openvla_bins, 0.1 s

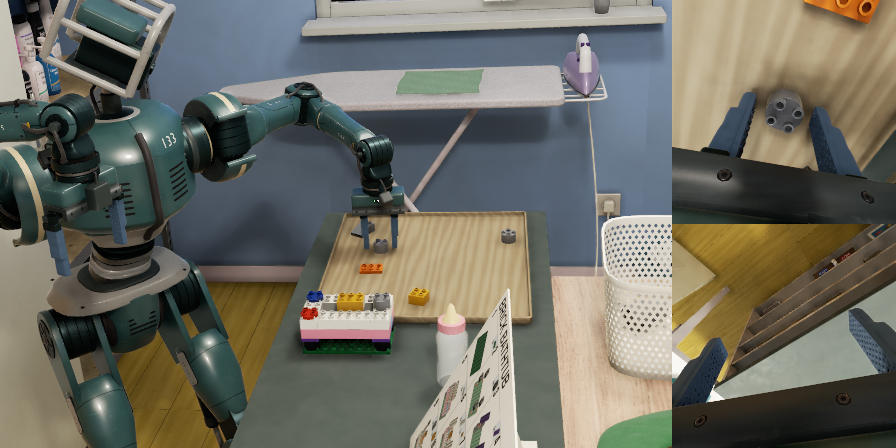R -367 41 1526, 7 92 39, 52 -37 77, 110. L 97 39 2199, 7 91 40, -100 4 8, 49. Base. Camera 945, -7 -91 -40

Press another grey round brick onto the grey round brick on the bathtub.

128 128 128 128 128 128 255 128 128 128 128 128 128 114 128 128 128
